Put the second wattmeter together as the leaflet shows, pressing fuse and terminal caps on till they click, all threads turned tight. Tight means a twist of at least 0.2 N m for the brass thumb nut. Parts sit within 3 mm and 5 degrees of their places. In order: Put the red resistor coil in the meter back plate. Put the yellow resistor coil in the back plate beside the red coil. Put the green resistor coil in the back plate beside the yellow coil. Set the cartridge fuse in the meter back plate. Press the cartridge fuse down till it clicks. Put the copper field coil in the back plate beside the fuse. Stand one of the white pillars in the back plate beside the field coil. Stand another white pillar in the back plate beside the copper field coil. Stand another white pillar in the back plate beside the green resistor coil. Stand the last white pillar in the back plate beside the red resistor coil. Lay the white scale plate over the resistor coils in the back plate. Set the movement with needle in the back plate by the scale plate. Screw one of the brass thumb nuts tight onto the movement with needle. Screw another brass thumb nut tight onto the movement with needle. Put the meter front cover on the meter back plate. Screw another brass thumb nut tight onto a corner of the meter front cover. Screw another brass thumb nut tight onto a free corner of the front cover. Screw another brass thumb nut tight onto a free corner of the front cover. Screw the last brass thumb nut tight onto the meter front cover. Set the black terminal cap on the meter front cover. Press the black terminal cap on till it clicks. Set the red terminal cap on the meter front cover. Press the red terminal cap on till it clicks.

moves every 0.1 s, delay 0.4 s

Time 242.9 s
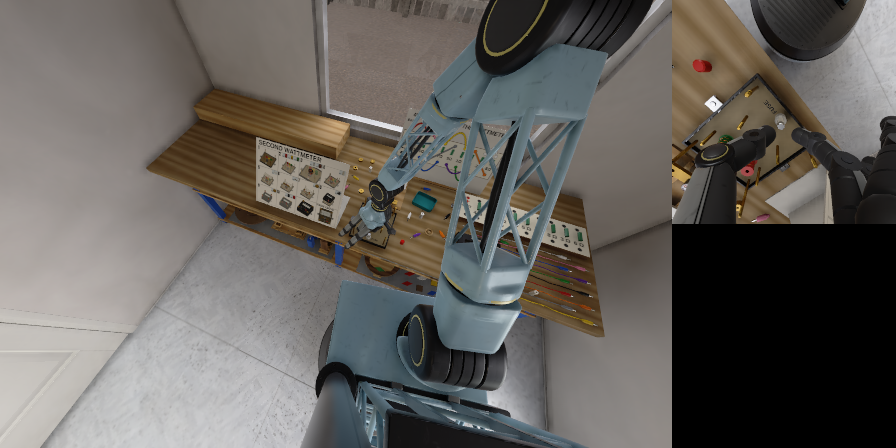C559 R534703364495600497409494458020t500477676i530623658m500520678r470621660e560524337

Rr500504496
hold
R501499500t500498500m500502500
R502493499t500494500m500506500
R506485498500499500500t500491500m500509500r500505496
R517478495500497500500t500489500m500511500
R530476492500495500500t500488500m500511500r500503497e527482472
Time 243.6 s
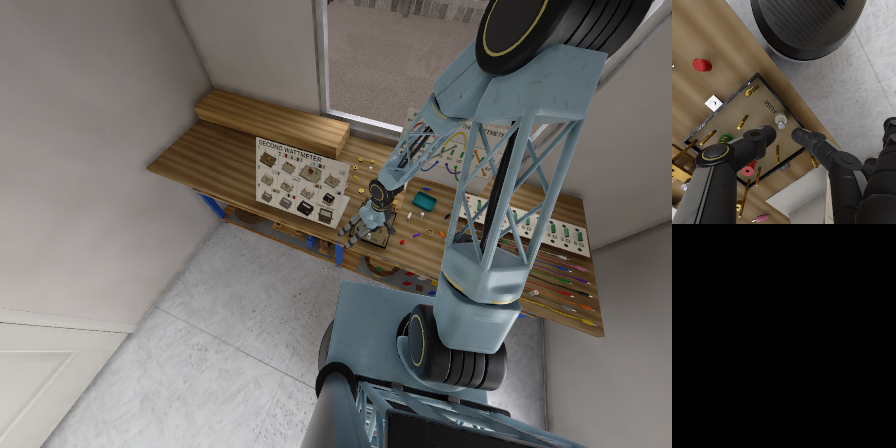C559 R534702364495600497409494458020t500477676i530624657m500521678r470622660e560524337

R542482488500494500500t500489500m500510500e531485473
R548490486500492500500r500499500e535491477
R552497486499492500500t500496500e537496481
R554500486499492500500e537499483
R555501485500491500500r500501500e536500483
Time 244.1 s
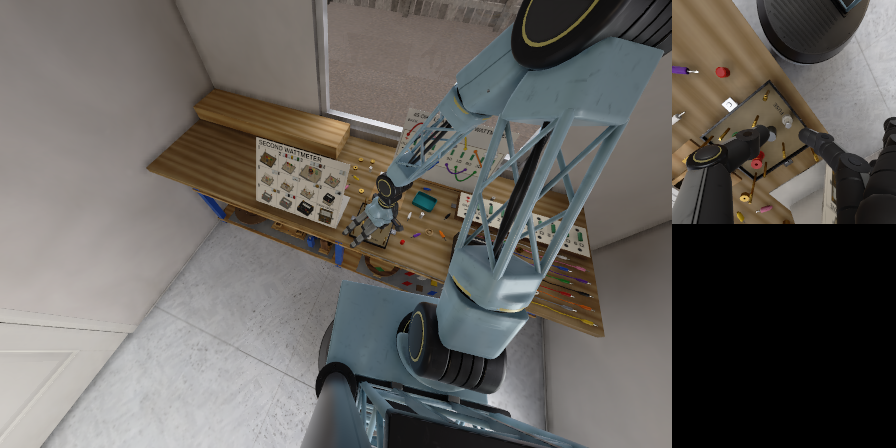C559 R545693361495600497412495452049t500463676i530624657m500535678r470625656e570517326

R555501485500491500500r500500501
R555501485500492499500r500500501
R555501485500492499500
R554502485500491499500
R555502485500491500500r500501499
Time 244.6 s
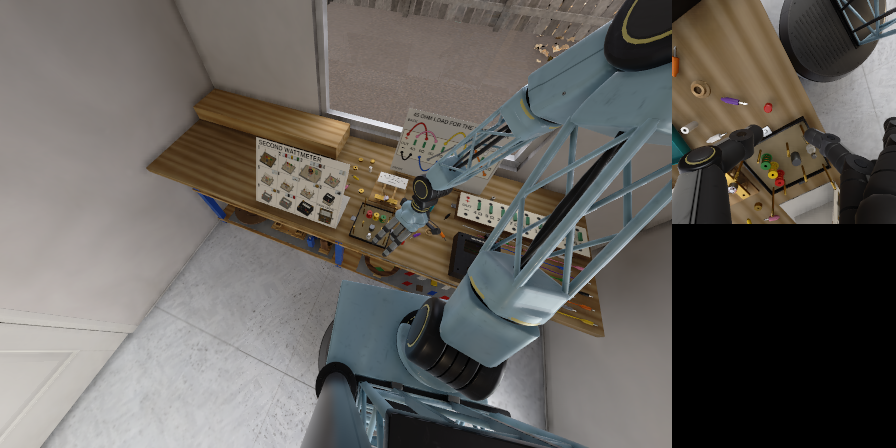C559 R570692353495600496420494440056t500460676i530624657m500538678r470626656e590516316

R555501485500492500500
R555501485500492499500
R554501485500492499500
R554502485500492499500
R555501485500492499500
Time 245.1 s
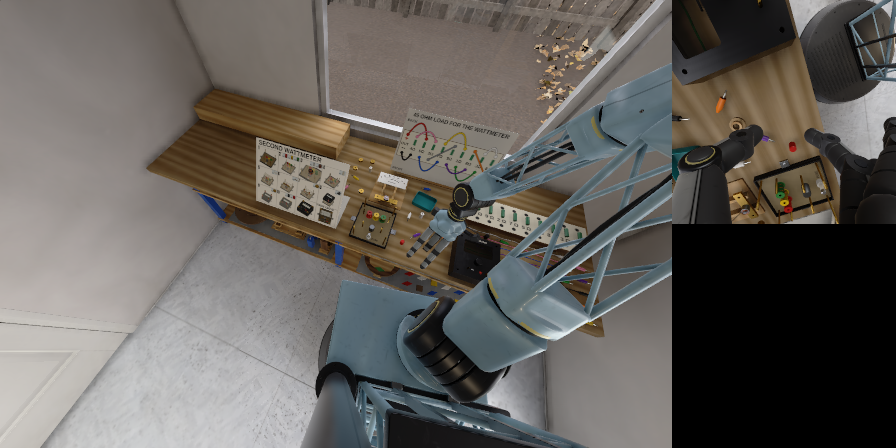C559 R598693345495600496431494428056t500460676i530624657m500538678r470623658e609518303

R555501485500491499500
R554501485500491499500
R554501485500492499500
R554502485500492499500
R554502486500492499500
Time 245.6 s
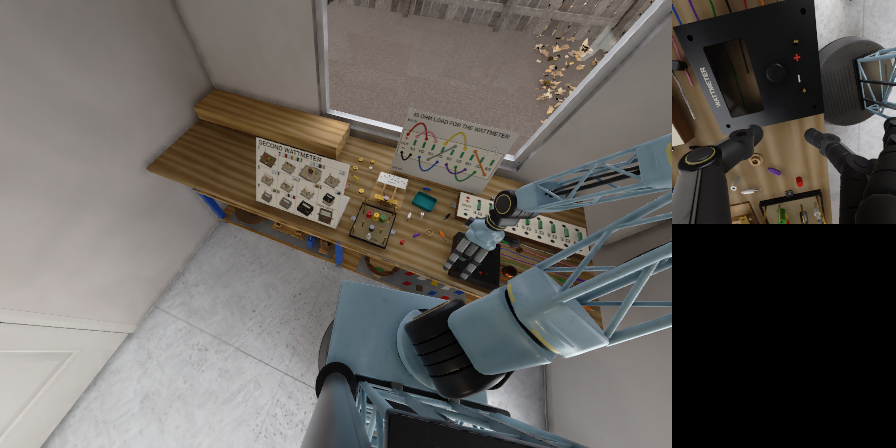C559 R626694337496600495442494418056t500460676i530624657m500538678r470623658e624522288

R549504487500492500500
R543505488500493500500
R538509489500494499500e525522473
R536516491500495499500e532530469
R532524491500496499500e534536471
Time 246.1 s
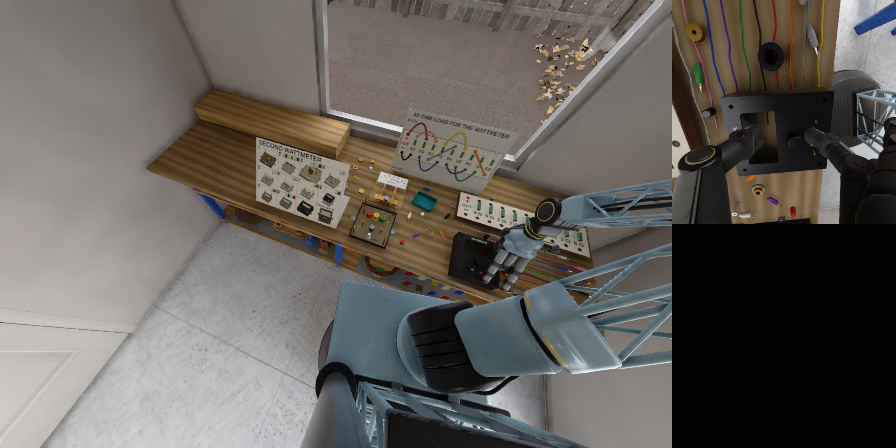C559 R654695329497600495456494410056t500460676i530624657m500538678r470623658e637529274

R521524494500497499500e528532479
R508519498e519524485
R501509500
hold
hold
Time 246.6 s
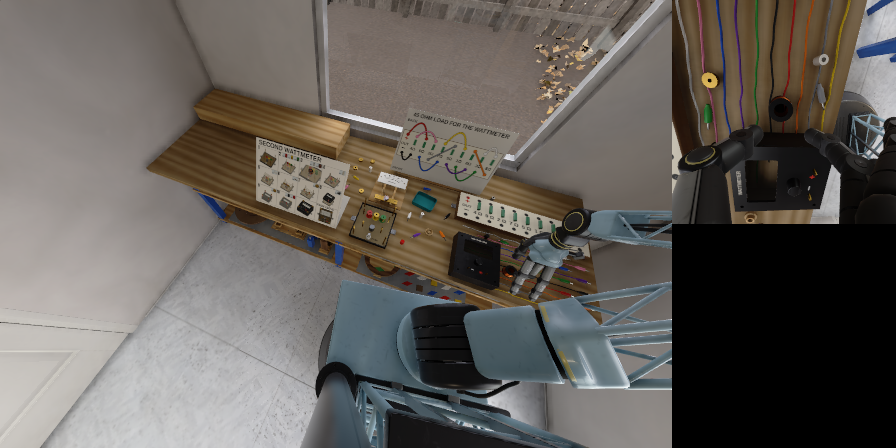C559 R673704323498600494466493406056t500460676i530624657m500538678r470623658e652544260

hold
R500500500
hold
hold
R501506500501500500500
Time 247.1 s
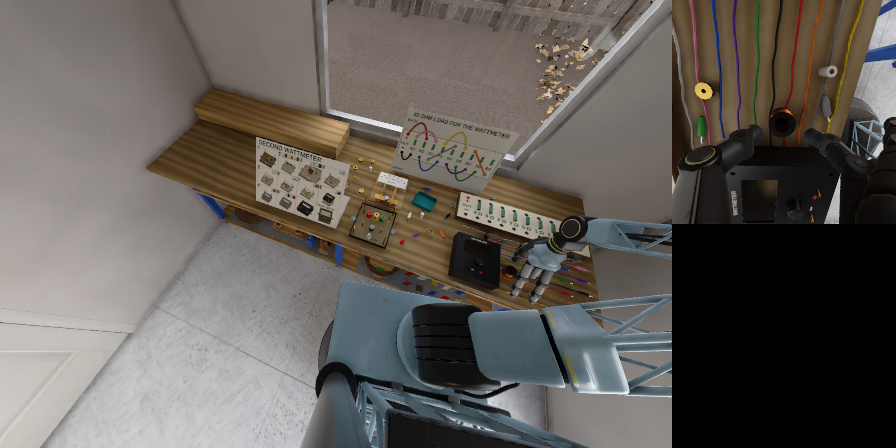C559 R674706323499600494466494406056t500460676i530624657m500538678r470623658e654547258

R501511499
R501515499
R500515500
R499514500
R500512500
R500508500
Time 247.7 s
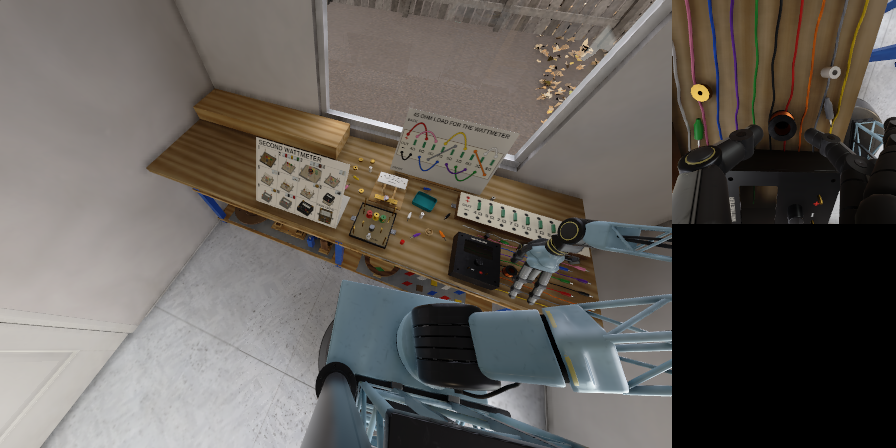C559 R674710323498600495466495406056t500460676i530624657m500538678r470623658e656550259

hold
hold
Rt500502500m500498500
Rt500505500m500495500
Rm500495500
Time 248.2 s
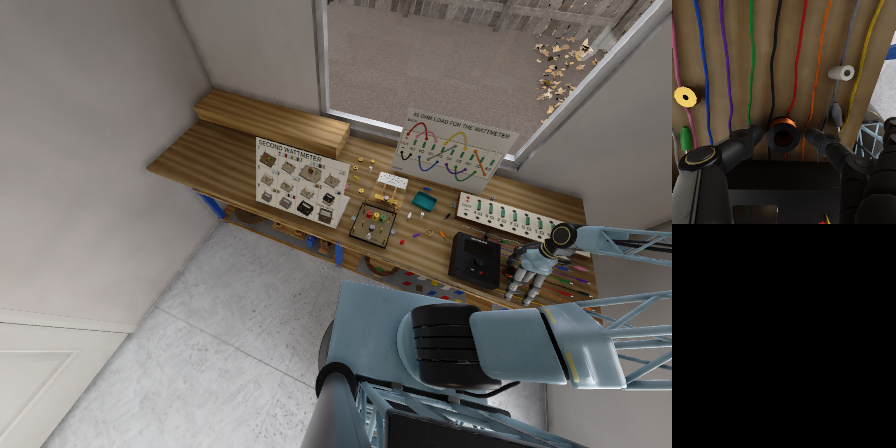C559 R674715323499600495466495406056t500460676i530624657m500538678r470623658e658553261

Rt500505500m500495500
Rt500505500m500495500
Rt500505500m500495500
Rt500505500m500495500
Rt500505500m500495500
Rt500501500m500498499r500501499
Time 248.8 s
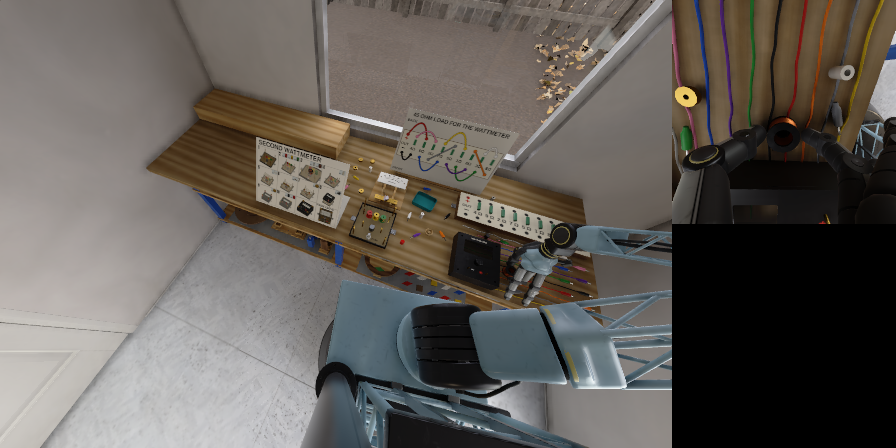C559 R674715323499600495466495406044t500465676i530624657m500532678r470623658e658553261

Rt500504499i500497503m500493498r500499500
Rt500507498i500494505m500488496r500495504
Rt500508498i500493506m500486496r500492506
Rt500509497i500492506m500486496r500493505
Ri500492506r500495503
Ri500492506r500499501
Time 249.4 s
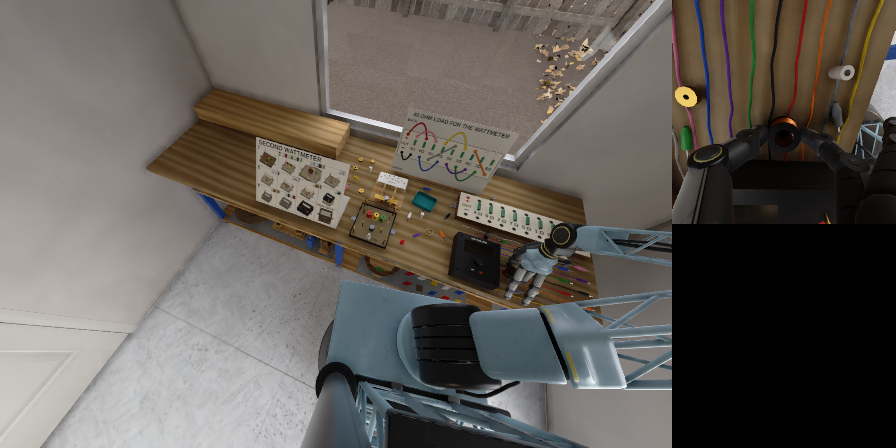C559 R674715323499600495466495406037t500468676i530622659m500529678r470619662e658553261

Ri500492505r500501499
Ri500492505
R500498500i500492505
R500489500i500492505r500503498
R499478500i500492504
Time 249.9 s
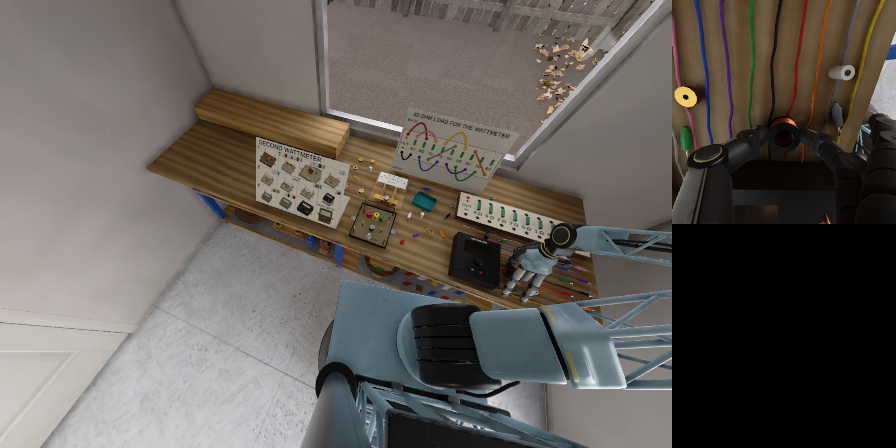C559 R674715323499600495466495406036t500469675i530610668m500528678r470607671e658553261

R496463501e487479484
R491454502500502501500i500495502e486480473
R480454507500505501500e483477481
R467462512500507500500e478474497
R454475518500509500500
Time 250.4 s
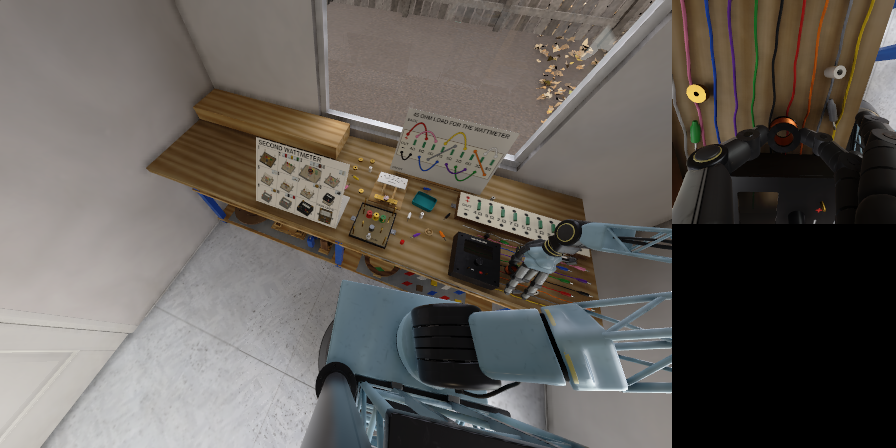C560 R674707323499600495466495406036t500469675i530598675m500528678r470604673e655548258

R448486519500511501500
R447494519500512501500
R446498519500512501500
R445499520500512501500
R446499520500512501500
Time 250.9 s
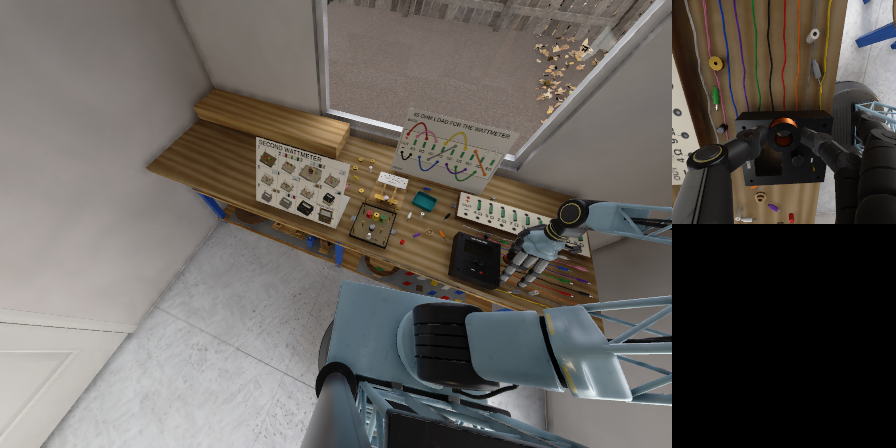C559 R656690330498600495453495412036t500469675i530596676m500528678r470604673e644534258

R446499519500511501500e484491532
R446499519500511501500e483491533
R446499519500511501500e481492534
R446499520500512500500e478493535
R446499520500512500500e476494535
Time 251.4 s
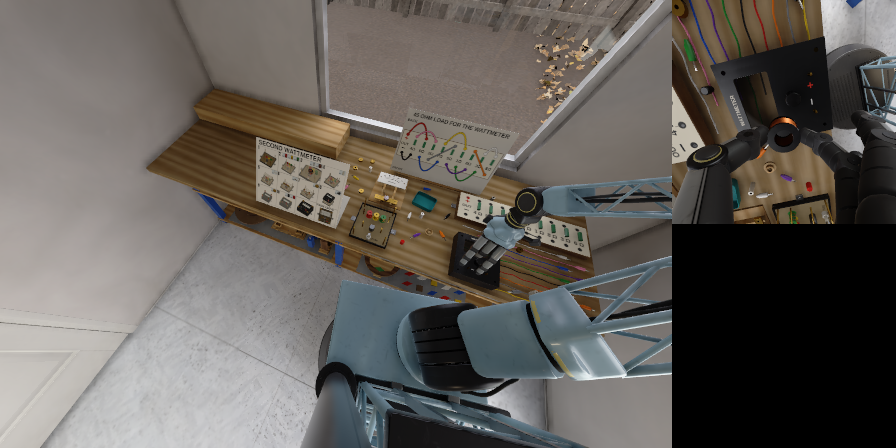C559 R628690340497600496435495424036t500469675i530596676m500528678r470604673e634527276

R446499519500511501500
R446499519500511501500
R446499519500512501500
R446499519500512501500
R447499519500511501500
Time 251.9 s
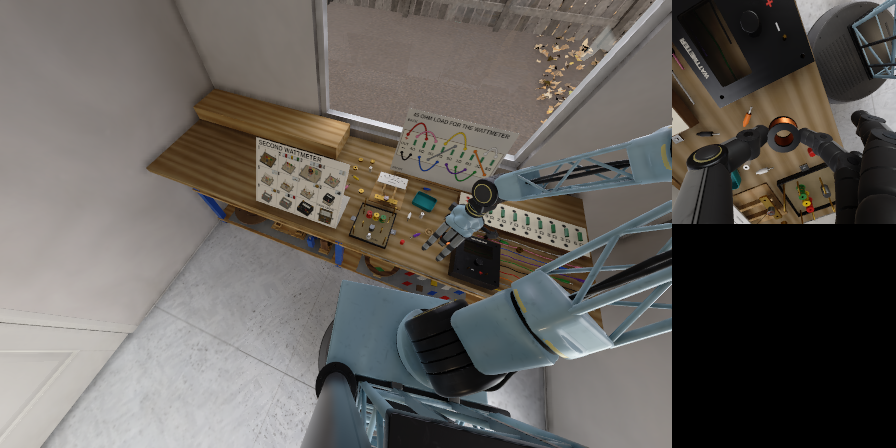C559 R600689351496600497421495439036t500469675i530596676m500528678r470604673e622523295

R446499519500511500500
R446499519500512500500
R446499519500512501500
R447501519500511501500e472505528
R448508519500511500500e481513533
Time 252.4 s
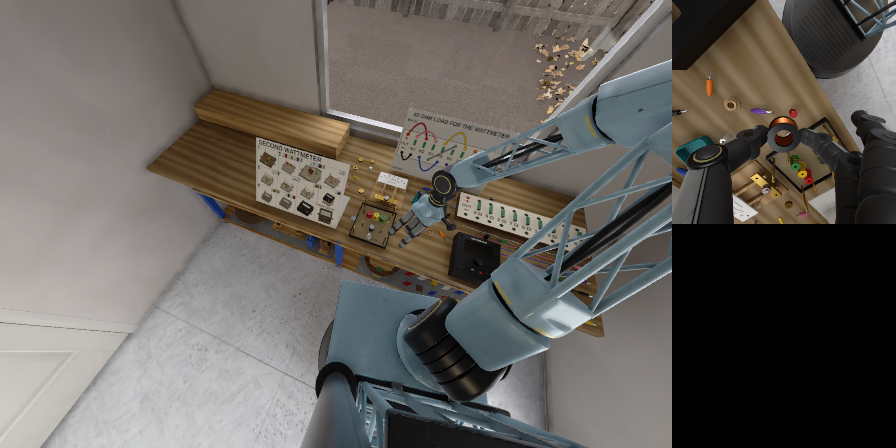C559 R572689361496600498410495457036t500469675i530596676m500528678r470605673e605521313

R451516517500510500500e488522537
R462525513500508501500e487525538
R474531509501506501500e481522535
R486527505e480515526
R495518501e483508515
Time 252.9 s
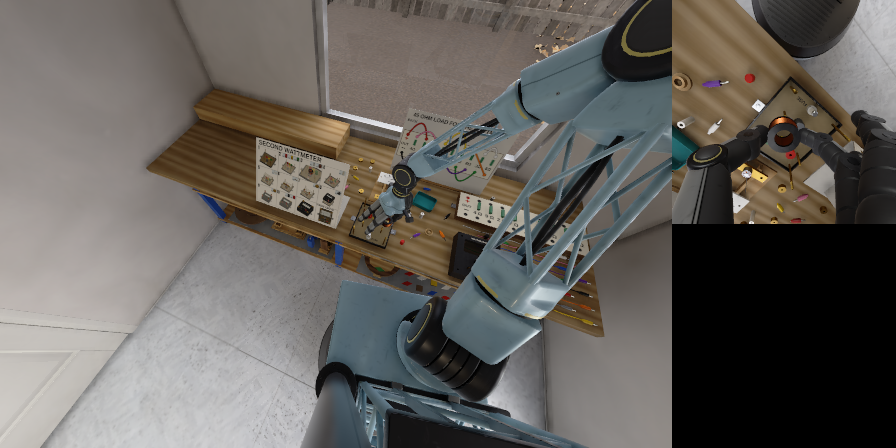C559 R543694372496600498402495478036t500469675i530596676m500528678r470605672e592526329

R500507499e490502506
R501502499e496500501
R500500500500500500500e499499499
Re500500499
hold
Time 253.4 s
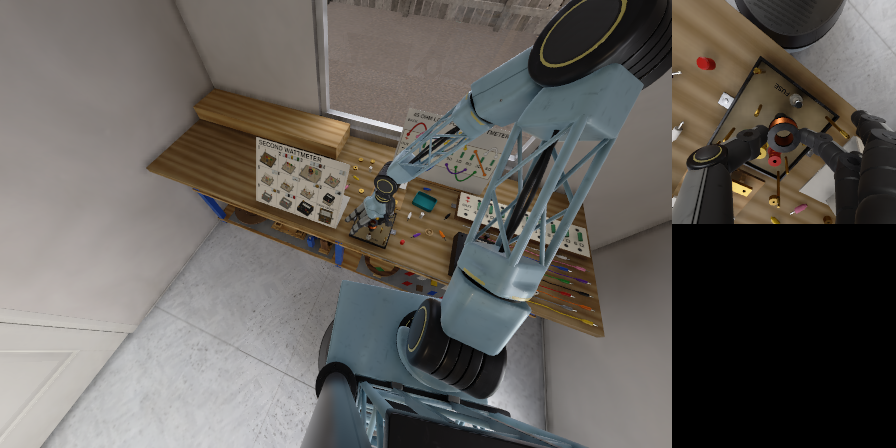C559 R538704374495600499402495482036t500469675i530596676m500528678r470605672e584533342

hold
R501500500
R501502500
R501504500
R501505500
R501505501
R501505500
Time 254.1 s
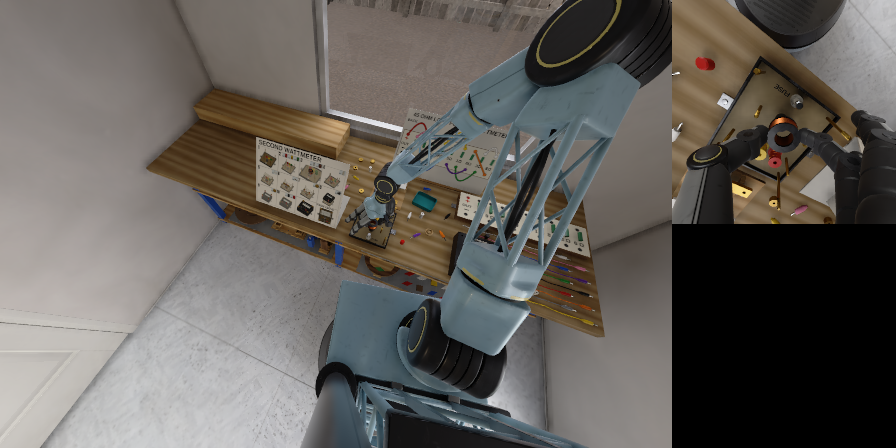C559 R538704374495600499402495482036t500469675i530596676m500528678r470605672e584533342

R500505500
R500504500
R500504500
R501505500
R500505500
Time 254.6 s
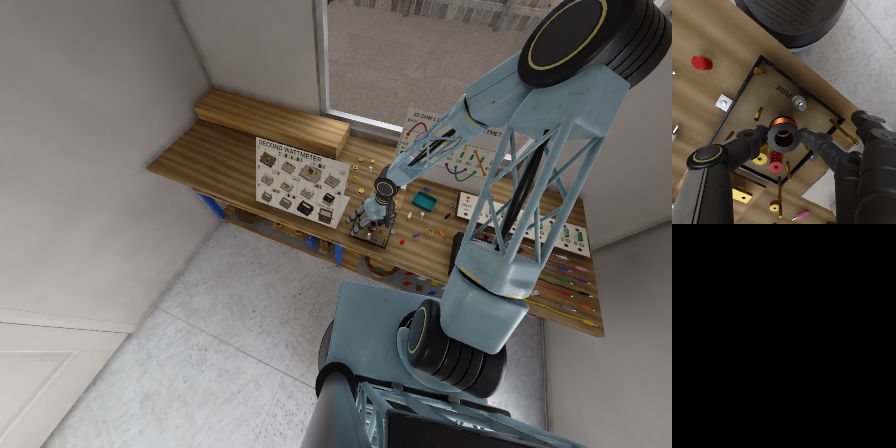C559 R538707374495600499402495482036t500469675i530596676m500528678r470605672e583534344

R500505500
R500505500
R500505500
R500504500
R500504500
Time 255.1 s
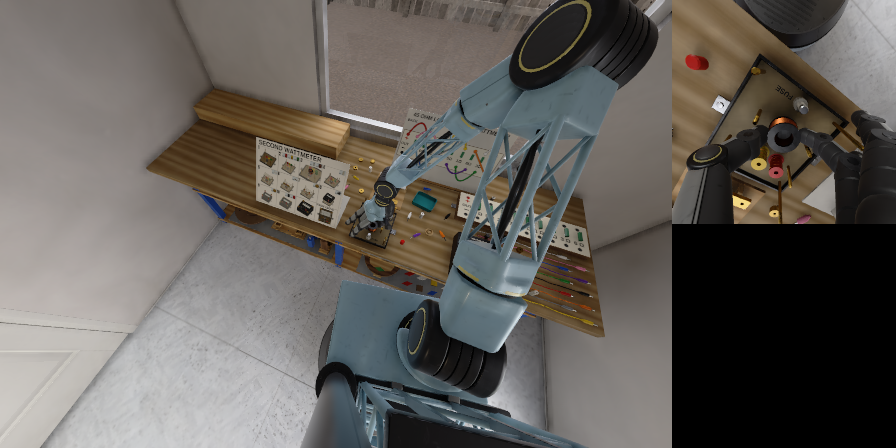C559 R539710374495600499402495482036t500469675i530596676m500528678r470605672e582536346

R500505500
R500505500
R500505500
R500504500
R500499500
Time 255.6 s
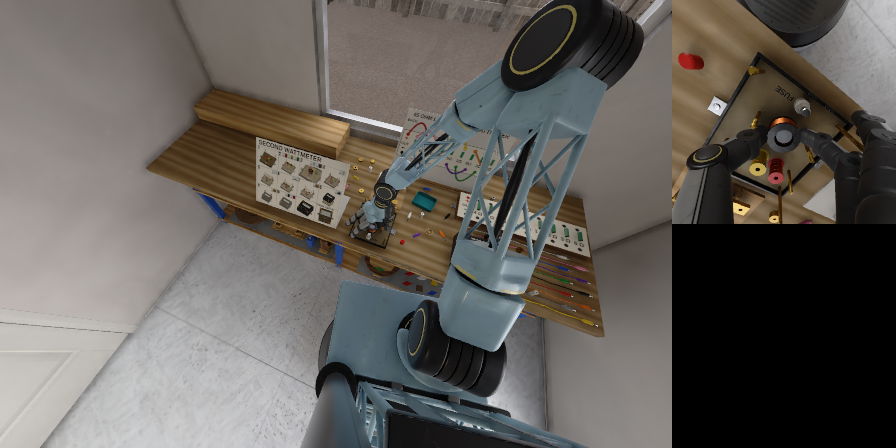C559 R539712374495600499402495482036t500469675i530596676m500528678r470605672e580538348

hold
hold
hold
hold
hold
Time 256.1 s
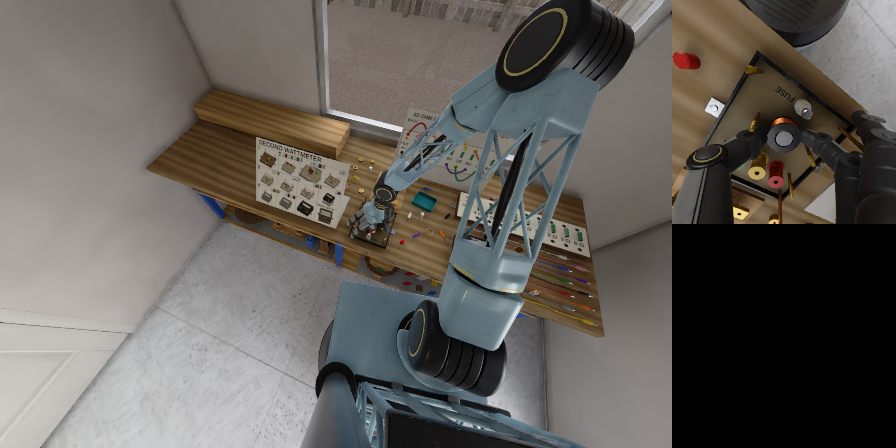C559 R539713374495600499402495482036t500469675i530596676m500528678r470605672e579538348

Rt500508498i500499501m500488497
Rt500503499i500499500m500494499r500501499
R500498499t500499500i500500499m500499500r500501500
R500497499i500501500m500501500r500501500
R500494500i500501500
R501490500t500499500m500501500
R501484500t500498500i500501499m500502500r500501499
R500481500t500494500i500507497m500506499r500505497
R500486500i500516491r500512492
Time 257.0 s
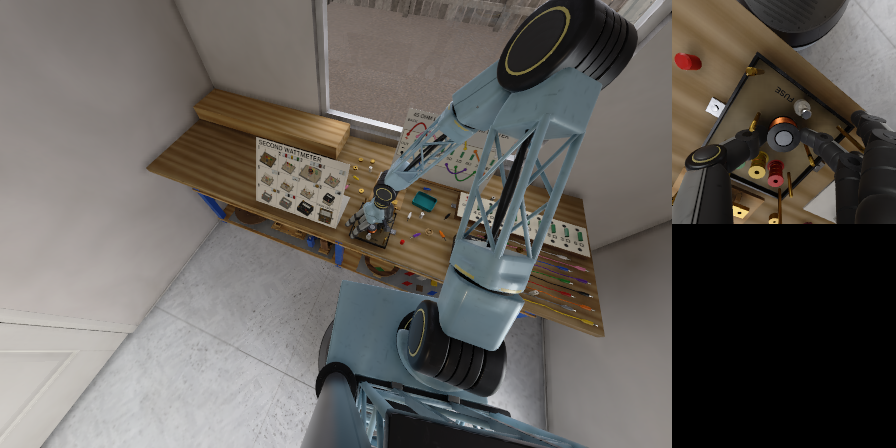C559 R538712374495600499402495482039t500468675i530597676m500530678r470605672e580537348

Ri500519488m500504500r500511493
Ri500516489r500514489
Ri500513490
R500499500t500501500i500510492m500499500r500511491
R502492501500501501500t500505500m500495500
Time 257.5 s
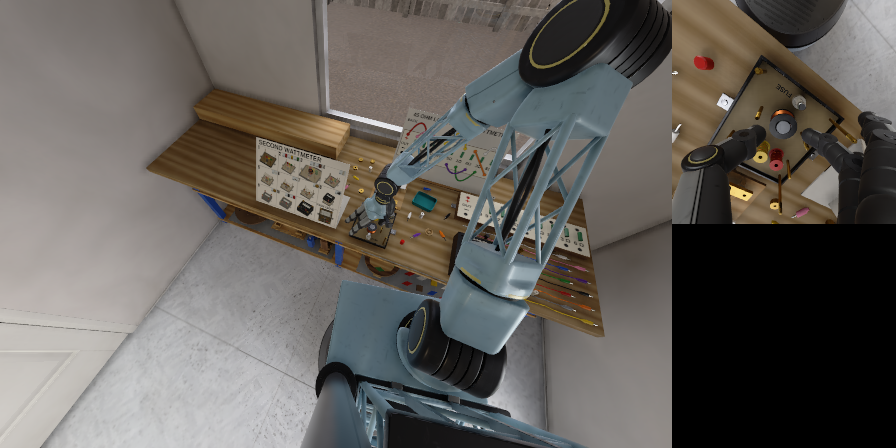C559 R539705374495600499402495482050t500462675i530609668m500536678r470611668e583533343

R505485502500502501500t500508500m500492500
R518479505500507500500t500511500m500489500
R530477509500512500500t500506499i500499501m500490498r500499501
R541483512500516500500t500499500i500501500m500499500r500499500
R547491514500518500500t500501500m500499500
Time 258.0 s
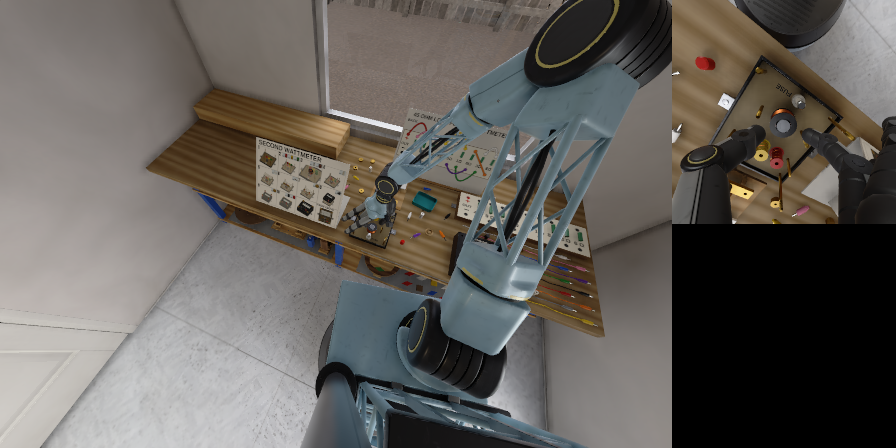C559 R540703374494600499402494483044t500465675i530624657m500532678r470625657e586532340

R550499515499519500500m500497500
R550502515499519500500t500513497i500496503m500481494r500500499
R550502515500519500500t500500501i500501499m500500501r500505495
R549502515501518499500t500501501m500504502e522506492
R549503515500519499500i500503497m500509503r500505496e521507493
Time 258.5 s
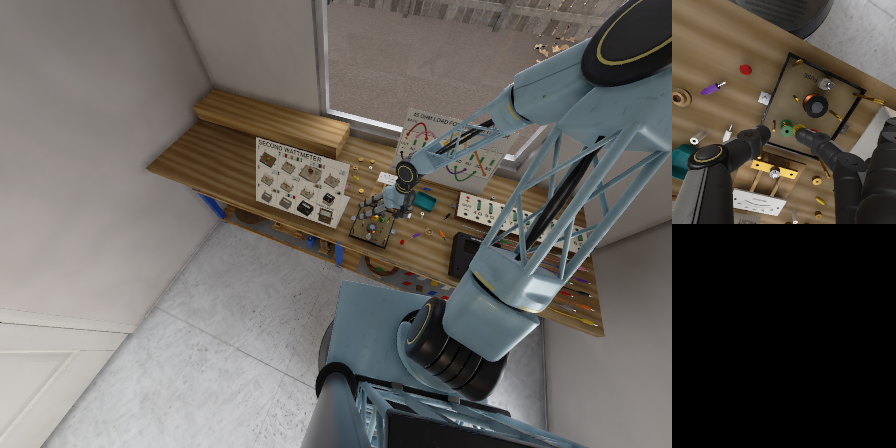C559 R560696380494600500401494511031t500471675i530624658m500525678r470620661e598528330

R549505514500519500500i500504496r500505496
R545511513500517500500i500504496r500505496
R539516511500514499500i500505496r500504496
R525519508500510499500
R512517505
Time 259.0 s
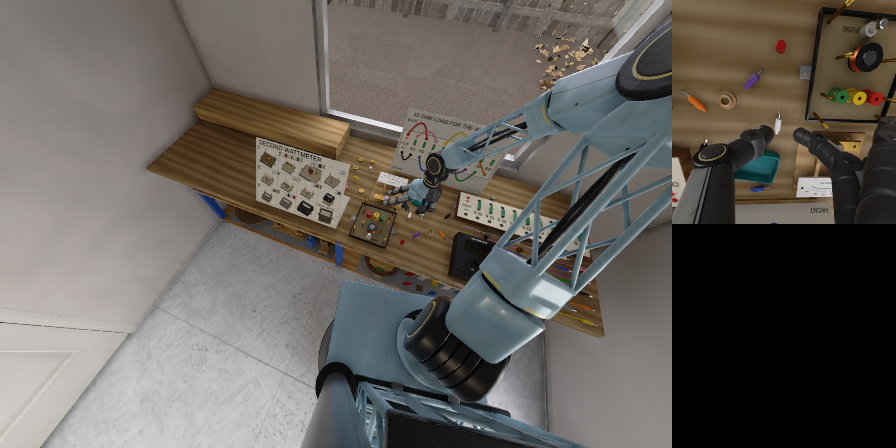C559 R586697388494600502410494544026t500474676i530620661m500524678r470621660e610532326

R503510501501501499500
hold
hold
hold
hold
